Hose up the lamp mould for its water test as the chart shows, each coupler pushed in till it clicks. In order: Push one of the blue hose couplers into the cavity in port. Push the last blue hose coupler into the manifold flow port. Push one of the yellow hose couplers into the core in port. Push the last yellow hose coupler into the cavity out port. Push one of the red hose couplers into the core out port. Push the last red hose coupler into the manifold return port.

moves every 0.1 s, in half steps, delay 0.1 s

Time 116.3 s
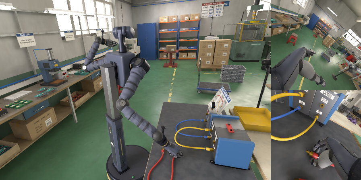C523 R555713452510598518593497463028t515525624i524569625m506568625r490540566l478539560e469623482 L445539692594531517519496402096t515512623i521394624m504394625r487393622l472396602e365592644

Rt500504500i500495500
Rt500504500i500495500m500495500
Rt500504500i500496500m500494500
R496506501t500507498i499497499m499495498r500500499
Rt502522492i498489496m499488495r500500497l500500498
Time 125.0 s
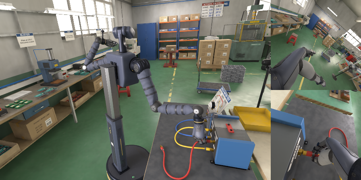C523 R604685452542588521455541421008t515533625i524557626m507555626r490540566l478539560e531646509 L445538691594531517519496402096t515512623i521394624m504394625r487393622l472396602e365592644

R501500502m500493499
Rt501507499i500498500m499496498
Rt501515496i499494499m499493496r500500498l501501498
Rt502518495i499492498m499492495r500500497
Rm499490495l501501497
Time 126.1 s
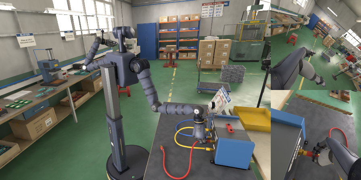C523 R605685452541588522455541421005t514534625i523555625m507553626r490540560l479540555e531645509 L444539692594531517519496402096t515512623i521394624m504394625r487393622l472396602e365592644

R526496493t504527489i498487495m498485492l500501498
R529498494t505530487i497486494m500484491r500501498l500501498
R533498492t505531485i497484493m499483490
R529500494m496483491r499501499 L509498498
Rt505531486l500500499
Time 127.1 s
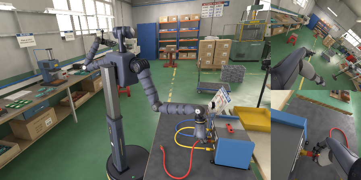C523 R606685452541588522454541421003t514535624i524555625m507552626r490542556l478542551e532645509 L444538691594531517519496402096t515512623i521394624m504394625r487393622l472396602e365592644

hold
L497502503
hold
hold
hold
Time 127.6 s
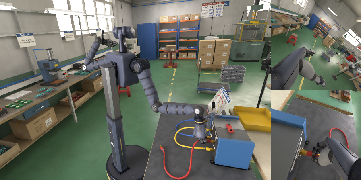C523 R606685452542588521455541421003t514535624i525555625m507552626r490542556l478542551e532645509 L445538691594531517519496402096t515512623i521394624m504394625r487393622l472396602e365592644

R495500504r500501499
R497500503t503522491i497491496m498491494r500500501l500499501
R498498501t502504498i500503499m499505498r500499504l501499503
R500498500t501492500i500512500m500515499r500499506l501497506
R497498500t501489500i500512500m501515499r500499505l501498507
R495492497t500488501i499511500m500512500
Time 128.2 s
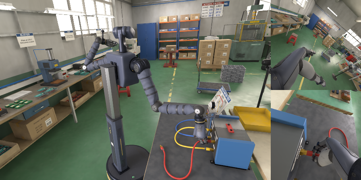C523 R606685452542588522455541421009t515535623i524560625m506558625r490541560l478540554e532645509 L445539691594531517519496402096t515512623i521394624m504394625r487393622l472396602e365592644

R483480496498494501500t500494500i499504500m500504500r500500502
R471464494497488503500t500499500r500500502l500500501
R459452493495472504500t500501500i500499500r500500502
R448448492493458504500r500500502
R441460493490448504500e424504468
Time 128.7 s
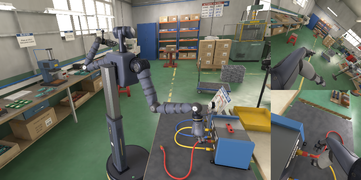C523 R600678451538589524463538415029t515525624i523569625m506569625r490541564l478539559e527646507 L445538691594531517519496402096t515512623i521394624m504394625r487393622l472396602e365592644

R438476498488444505500r500499501e414502471
R435490501487442503500e406500480
R429496503487442500500
R423500506489442499500
R416502507487442498500
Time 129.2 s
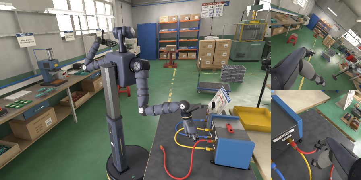C523 R583672451522593528509527404028t515525624i524569625m506569625r490540566l478539559e504646501 L445538691594531517519496402096t515512623i521394624m504394625r487393622l472396602e365592644

R413504506487442498500
R410510506489444496500
R412520508489444494500
R413532509488442492500e385446507
R417546508489442491500e385420486
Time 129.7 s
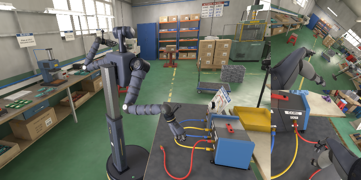C523 R559674452510596526558516420028t515525624i524569625m506569625r490540566l478539559e474640503 L445539691594531517519496402096t515512623i521394624m504394625r487393622l472396602e365592644

R422560507492442491500e397404467
R429568506492444491500e425404453
R439572505494446490500e455420451
R457564505494452490500e487460469
R474552507495460491500
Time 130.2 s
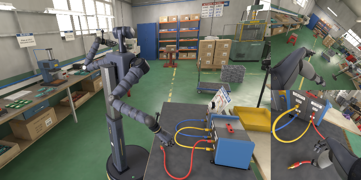C523 R539690454505598521591504459028t515525624i524569625m506569625r490540566l478539559e451618494 L444539691594530517519496402096t515512623i521394624m504394625r487393622l472396602e365592645

R489542512498470494500
R496534511499478496500
R501522507500488497500
R501512504
hold
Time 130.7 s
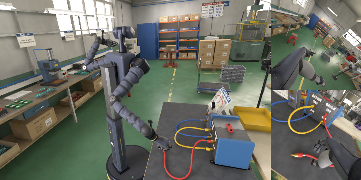C523 R536700456506598520598498483028t515525624i524569625m506569625r490540566l478539559e454620493 L445539691594531517519496402096t515512623i521394624m504394625r487393622l472396602e365592645

hold
R500502500
hold
hold
hold
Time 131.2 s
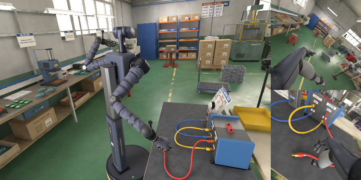C523 R536701456506598520598498483028t515525624i524569625m506569625r490540566l478539559e454620494 L445539691594531517519496402096t515512623i521394624m504394625r487393622l472396602e365592645

R502500506500494500500
R502502514500486500500
R501508520500478500500
R501512526500472500500
R502514530500468500500
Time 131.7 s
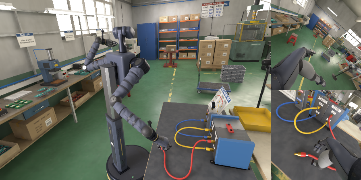C523 R536702459503598521600498495028t515525624i524569625m506569625r490540566l478539559e455621493 L445539691594531517519496402096t515512623i521394624m504394625r487393622l472396602e365592645

R503516531500466500500
R504518529500468500500
R501520526500474500500
R500526521500478500500
R500530516500482500500
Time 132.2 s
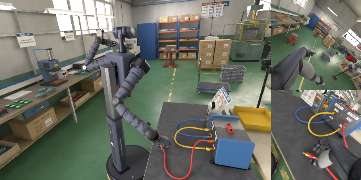C523 R536707467498598520598497522028t515525624i524569625m506569625r490540566l478539559e459623491 L445539691594531517519496402096t515512623i521394624m504394625r487393622l472396602e365592645

R501530510
R501526504500496500500
R501516502
R500508500
Rm500500501
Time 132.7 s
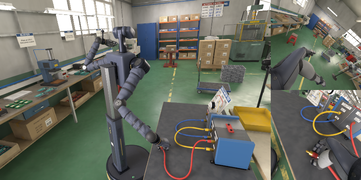C523 R536713469497598520596497529028t515525624i524569625m506568625r490540566l478539559e463626491 L445538691594531517519496402096t515512623i521394624m504394625r487393622l472396602e365592645

Rt500503499i500499500m500499500
Rt501508498i500497499m500497499r500501498l501501498
Rt501513497i499494499m500495499r500500497
Rt501514497i499494499m499493499r500500497l501501497
Rt502522492i499489497m499488496r500500497
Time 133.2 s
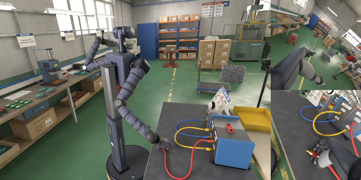C523 R536713469497598520596497529017t516534622i523565624m507567624r490540564l479540557e463626491 L445539691594531517519496402096t515512623i521394624m504394625r487393622l472396602e365592645

Rt504531484i498482493m499482492r500500497l500500498
Rr500500497l500500498
R499502498t504531484i498480493m499481492r500500497l500500498
Rl500501498
Ri497480493r500501497l500501498
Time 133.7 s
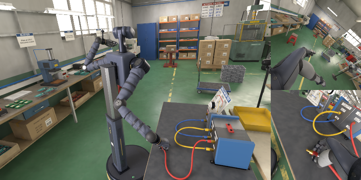C523 R536713469497598520596497529012t516537622i524564624m507565624r490540559l479540554e463626491 L445539691594531517519496402096t515512623i521394624m504394625r487393622l472396602e365592645

Rl500501498
hold
hold
Rt503529485i498482493m499483492r500501499l500501499
Rt503527487i498483494m499484493e508524528
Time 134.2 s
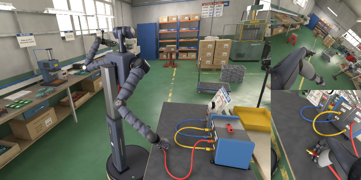C523 R536713469497598520596497529012t516537622i523564625m506564624r490541557l478541552e463626491 L445539691594531517519496402096t515512623i521394624m504394625r487393622l472396602e365592645

Rt502526488i498484494m499485494r500501499e516546552
R500502500t502525488r500501499e524554561
Rt502524489m500486494e530552559
Ri499485495e538550557
Rm500487494e544546554
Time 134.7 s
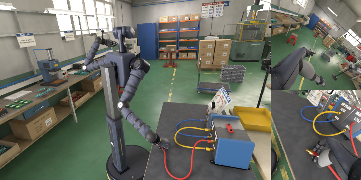C523 R536713469497598520596497529012t516536622i522564625m506564624r490543556l478542551e468636502 L445539692594531517519496402096t515512623i521394624m504394625r487393622l472396602e365592644

Rt501524489e552542551
Ri498486495e557540548
Re562536544
R499504498e565530539
Rt501523490e571526534
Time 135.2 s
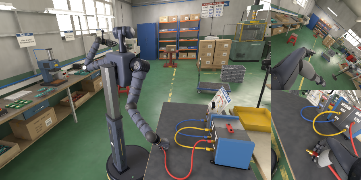C523 R536713469497598520596497529012t516536622i523564625m507564624r490543556l478542551e481647515 L445539691594531517519496402096t515512623i521394624m504394625r487393622l472396602e365592644

Re573522529
Re575518525
R500494500500504503500e565512523
R498472501498510504500e537506524
R501454502498518504500t501521491i499488496m499489495e522504531
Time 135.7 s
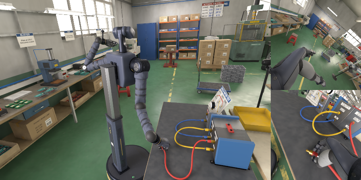C523 R536712469497598521596497527012t516536622i523563624m507564624r490543556l478542551e500652523 L445538691594531517519496402096t515512623i521394624m504394625r487393622l472396602e365592645

R505446506498528504500t500515495i499491498m499492497e531504542
R513446512497536503500e551504553
R520448520497538500500t500517494i499491497m499491497e574500561
R528452526496538498500t502521491i499490496m500490495e589492566
R535454531495538497500t503524490i499489496m500488495e600482570
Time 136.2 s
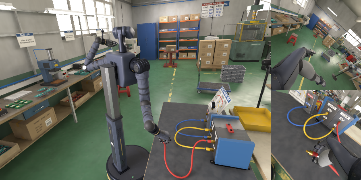C523 R539698472502598518600499498013t515535623i523562625m506564625r490543556l478542551e511653536 L445539691594531517519496402096t515512623i521394624m504394625r487393622l472396602e365592644

R540454537493536495500t503525489i499488496e608470573
R544452541493536495500t503527488i498486495m499485494e614454573
R549452545493536495500e622434574
R556454549493538495500e621416578
R560458554495538497500e616398579
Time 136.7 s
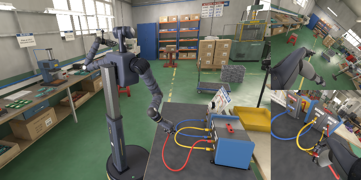C523 R551685482512599510593492464012t515535623i523562624m507563625r490543556l478542551e540643555 L445539691594531517519496402096t515512623i521394624m504394625r487393622l472396602e365592644

R563462557497538497500e608378576
R565468557499538496500e597358569
R569474559503536497500e589340558
R572480562504536499500e572332543
R572486562507536499500e550340533
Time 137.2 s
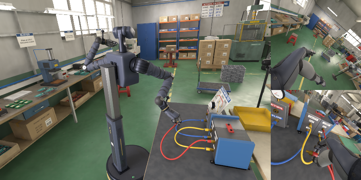C523 R569677498517598504575490435012t515535623i523562624m507563625r490543556l478542551e568609574 L445539692594531517519496402096t515512623i521394624m504394625r487393622l472396602e365592644

R572492562511536498500t504528488e517370538
R571496560513536500500e493398543
R568498557514536501500e483418541
R566502554515536503500e484432530
R564504553515536503500e487446516
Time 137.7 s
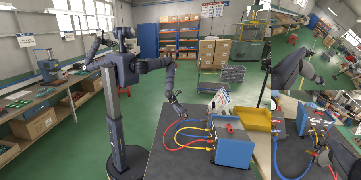C523 R587676514520598509549498413012t515535623i523562624m507563625r490543556l478542551e572577585 L445539691594531517519496402096t515512623i521394624m504394625r487393622l472396602e365592645

R562506550517534504500e494450508
R556510547517532504500e500464497
R550510539517530504500e503474495
R544508536517528504500t504524489i499488496m499486494e506482489
R534504527513522502500t504520492i499490497m499488495e508486488
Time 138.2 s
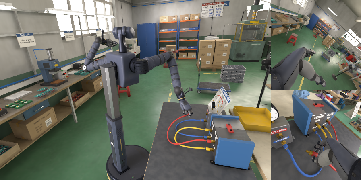C523 R602678527520596518521514403012t515535623i523562624m507564625r490543556l478542551e570566586 L445538691594531517519496402096t515512623i521394624m504394625r487393622l472396602e365592645

R524504519510516502500t504519493i499491498m499489496e508490488
R520504514508514503500e505496493
R519504513507514502500e505498493
R520504514508514501500e506496492
R522506516510516502500e509500487
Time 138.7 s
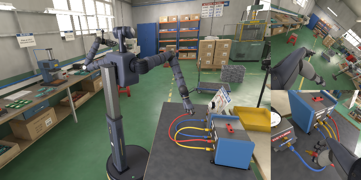C523 R609679532522595523506522403013t516535623i524562625m507564625r490543556l478542551e572563584 L445539691594531517519496402096t515512623i521394624m504394625r487393622l472396602e365592645

R523506514510516502500e505504493
R526506515511518501500e498516504
R527506516511520501500e495522510
R534508515514526501500e500526503
R543510513516532500500e509526489
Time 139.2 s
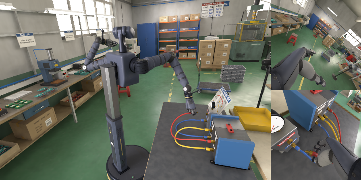C523 R616681537525593528491532406013t516535623i524562625m507564625r490543556l478542551e572566584 L445538691594531517519496402096t515512623i521394624m504394625r487393622l472396602e365592645

R549512508513532500500e514526483
R550512499510530499500e517522474
R544510493506522498500e513528481
R536506490503514497500e506530489
R522504494e503524495
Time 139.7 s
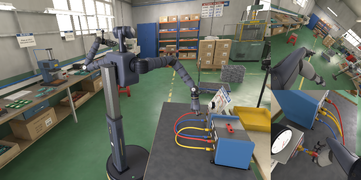C523 R629684537533590530469540414013t516535623i524562625m507564625r490543556l478542551e575573580 L445539691594531517519496402096t515512623i521394624m504394625r487393622l472396602e365592644

R511500498
R504500499 L498500501
R502500499t504522491i498489496m499487494
Rt504525488i498488495m498486493
Rt505528487i498486495m498485493
hold
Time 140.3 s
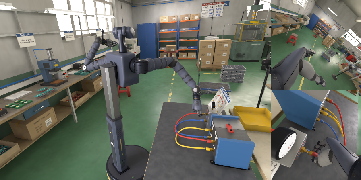C523 R631684537534590529468540414013t516535623i523562625m507563625r490543556l478542551e575576579 L445538691594531517519496402096t515512623i521394624m504394625r487393622l472396602e365592645

Ri498486495
Rt504527487
hold
R503500500500502497500
R506498500
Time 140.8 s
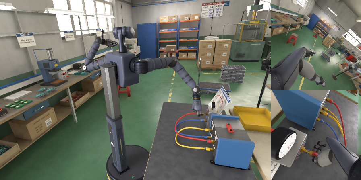C523 R631684537534589529468540414012t516536623i524562625m505563625r490543556l478542551e575576579 L445539691594531517519496402096t515512623i521394624m504394625r487393622l472396602e365592645

R506498500499500498500
R507500499499500498500
R506500498
R507500496
R506500498
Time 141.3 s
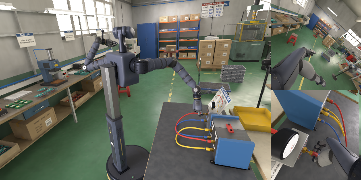C523 R633684536536589529468540414012t516536623i524562625m505563625r490543556l478542551e575577579 L445539691594531517519496402096t515512623i521394624m504394625r487393622l472396602e365592645

R503500497
hold
hold
hold
R504500499
R509500498
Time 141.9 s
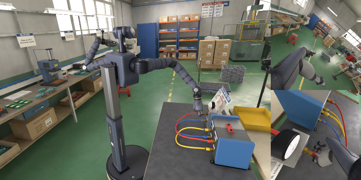C523 R633684536535589529468540414012t516536623i524562625m505563625r490543556l478542551e576577579 L445539691594531517519496402096t515512623i521394624m504394625r487393622l472396602e365592645

R512500495
R515498495
R515498495
R516500497
hold
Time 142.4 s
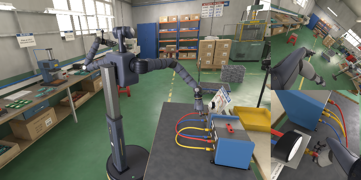C523 R635684535535589529468540414012t515536623i523562625m505564625r490543556l478542551e576578578 L444539692594530517519496402096t515512623i521394624m504394625r487393622l472396602e365592645

hold
R506500500t505523491i498488496m500486494
R503502500499504498500t502510497i499495499m500494498
R497502503499508498500t500499500i500501500m500501500
R490504504500510497500t500499500i500502500m500502500
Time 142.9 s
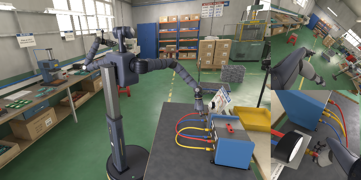C523 R635684535536589528467540415013t514535623i523562625m505564625r490543556l478542551e576579578 L444539691594531517519496402096t515512623i521394624m504394625r487393622l472396602e365592645

R478506506500516497500t500498500i500503500m500503500e495492510
R471506509499518498500t500498500i500503500e497488508
R474504507499516498500i500502500m500501500e498486504
R483504504500512500500t500499499i501500500m500499500e497494505
R493502501500506500500t500497500m500499500r500500503l501498502e500496500
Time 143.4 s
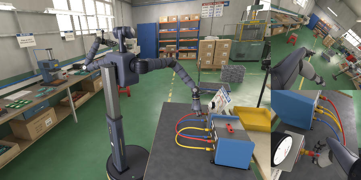C523 R631685537541588522457541419020t514532623i523566625m505567625r490543556l478542551e575577580 L445539692594531517519496402096t515512623i521394624m504394625r487393622l472396602e365592645

Rt500496501i501500500m501500500r500499503l500499502e500496500
Rt501497501i500501500r500498507l500499504
Rt501498501r500499505l500499503
Rl501497504
Rr500500502l501498503
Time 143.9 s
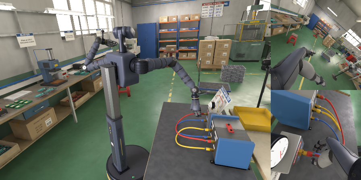C523 R630685537542588521455541421024t515528624i524566625m506567625r490541562l478540555e575576580 L445538691594531517519496402096t515512623i521394624m504394625r487393622l472396602e365592645

R500502500t500505500i500495500m500495500r500499504l501500504
R500502500
Ri500495500m500495500
Rt500504500i500495500m500495500
Ri500495500m500495500
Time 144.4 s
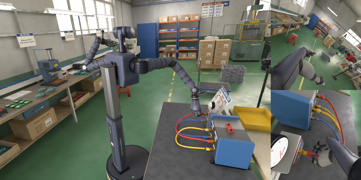C523 R630685537542588521455541421015t515532624i524562625m506562625r490540566l479539559e575576581 L445538691594531517519496402096t515512623i521394624m504394625r487393622l472396602e365592645

Rt500504500i500495500m500494500
Rt500504500i500495500m500494500
Rt500499500i499500500m500494499
Rt500502500i499498500m500497499
Rt501515495i498492497m499492496r500500498l500500499
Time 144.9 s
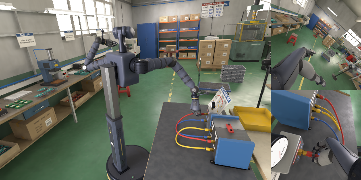C523 R629685537542588521455540421009t515533625i524557626m507557627r490540566l479539559e575576581 L445538691594531517519496402096t515512623i521394624m504394625r487393622l472396602e365592645

Rt503527490i498487495m499487493r500500497l500500497
Rt504534485i497483493m499483491
Rr500500497l501500497
Ri496485493r500500497l501501498
Ri495485493l501501498
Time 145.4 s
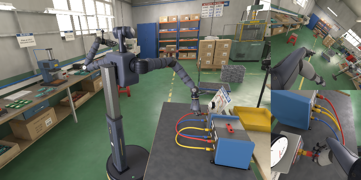C523 R629685537542588521455541421005t515535624i525555626m505555625r490540563l479539556e575576581 L445539691594531517519496402096t515512623i521394624m504394625r487393622l472396602e365592645

R504500499r500500497l500500498
R507500499l500500498
R511500498i497484493r500500497l500500498e505502493
R516500494e506500489
R520498493r499501498l500501498
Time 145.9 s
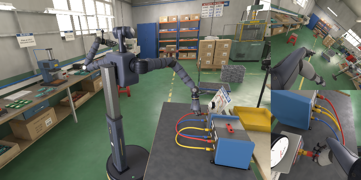C523 R630685537541589521455540421005t514535624i523555625m505555625r491540559l479540553e575577580 L444539692594530517519496402096t515512623i521394624m504394625r487393622l472396602e365592645

R526498493
R530500492
R530500492r500501499l500501499
R532500491
R522502492
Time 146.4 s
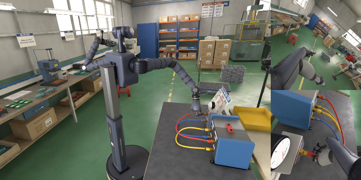C523 R631685536541589522454540421005t514535624i523555625m505555625r490541557l478541551e576578579 L443539692594530517519496402096t515512623i521394624m504394625r487393622l472396602e365592644

R507500496r500502499
R498500501
R490502504
R487500503
R487500503
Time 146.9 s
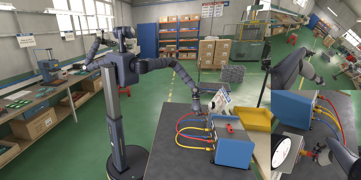C523 R631685536542588521455541421005t514535624i523555625m505555625r490543556l478542551e575576580 L445538691594531517519496402096t515512623i521394624m504394625r487393622l472396602e365592645

hold
hold
R491500502t504528488i497487494m500488493r500500501l500500501
R494500502t502510495i499501498m501501497r500499504l501499503
R497500500t501489500i502516500m502516500r500497509l501498506
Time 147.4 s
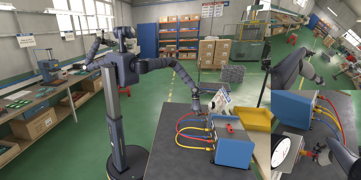C523 R631685536542588521455541421005t515535624i524555626m505555625r490543556l478542551e575576580 L445538691594531517519496402096t515512623i521394624m504394625r487393622l472396602e365592645

R499498498t500481500i500515500m502520500r500499506l501498507
R497496497t500478501i500519500m501519501r500499503
R496494498t500488500i499510500m500509500r500500502l500499503
R486484496t500497500i500505500m500502500
R476470494r500500502e500456506
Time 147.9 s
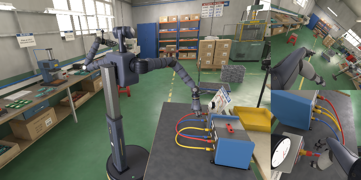C523 R630684536542588521455541421046t515516624i524576625m507578625r490541564l479539559e575576580 L444539691594531517519496402096t515512623i521394624m504394625r487393622l472396602e365592645

R458450491497500500500e498428501
R443438489493502501500r500500501e494412500
R430432486487502503500e482408507
R423434485483502504500e472424519
R423440485480502504500e462442530
